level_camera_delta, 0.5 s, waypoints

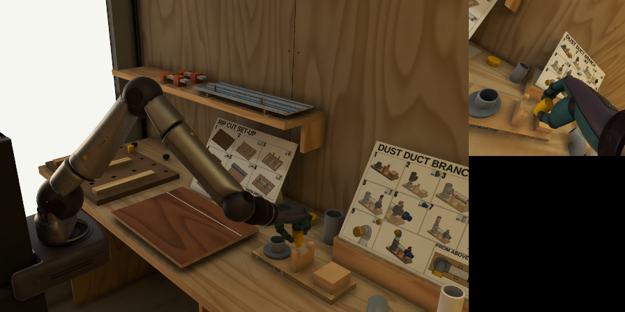R 163 657 1082, 35 91 21, 79 -41 46, 24, tips 16 26 125, 24 64 125, 7 66 125, -10 42 56, -22 42 51. Base. Camera 811, 0 37 93, 100 1 0

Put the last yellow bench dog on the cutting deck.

R368502671500460500485t501515496i499493498m500494498r500500500l501499501 B500500500
